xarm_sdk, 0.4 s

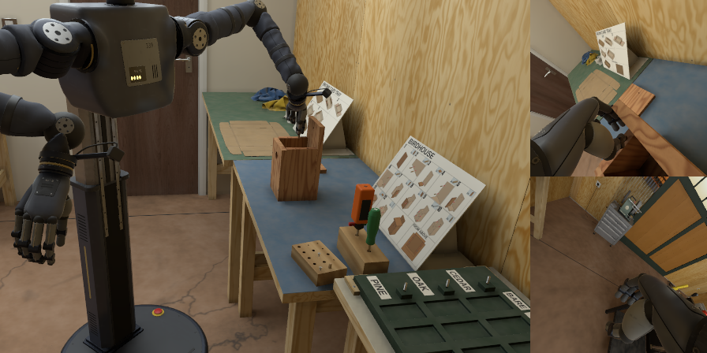R 347 -450 248, -7 -5 -100, 57 -82 0, 45, tips 15 17 124, 21 77 125, 5 77 125, -12 78 122, -27 80 109. L 280 596 220, 2 1 -100, 45 -89 0, 10, tips 13 -37 121, 24 -63 125, 6 -63 125, -10 -41 66, -21 -39 60. Base. Camera 1053 -856 723, -49 78 -39, 83 55 6
right.set_servo_cartesian([347.3, -450.3, 247.7, 179.8, 5.0, 35.0])
right.set_gripper_position(400)
right.move_thumb(15.1, 16.7, 124.2)
right.move_index(21.2, 76.9, 125.1)
right.move_middle(4.5, 76.8, 124.9)
right.move_ring(-12.3, 78.0, 121.9)
right.move_little(-27.3, 80.2, 109.2)
left.set_servo_cartesian([279.6, 595.9, 220.3, -179.9, -1.1, 26.7])
left.set_gripper_position(92)
left.move_thumb(12.8, -37.4, 121.1)
left.move_index(23.9, -63.0, 125.5)
left.move_middle(6.2, -62.6, 125.2)
left.move_ring(-9.6, -40.6, 66.5)
left.move_little(-21.3, -39.3, 59.6)
base.move(0.0, 0.0, 0.0)

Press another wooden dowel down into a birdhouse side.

right.set_servo_cartesian([347.0, -450.9, 245.8, 179.8, 5.1, 35.0])
right.set_gripper_position(405)
right.move_thumb(15.3, 16.6, 124.2)
right.move_index(21.0, 76.6, 125.1)
right.move_ring(-12.3, 77.8, 121.9)
right.move_little(-27.1, 80.2, 109.2)
left.set_servo_cartesian([277.2, 599.7, 199.0, -179.8, -0.3, 26.9])
left.set_gripper_position(211)
left.move_thumb(18.0, -23.5, 126.1)
left.move_index(23.4, -63.2, 125.6)
left.move_middle(6.1, -61.9, 125.9)
left.move_ring(-9.7, -40.4, 65.8)
left.move_little(-21.1, -39.3, 59.7)
base.move(-0.2, 0.0, 0.0)
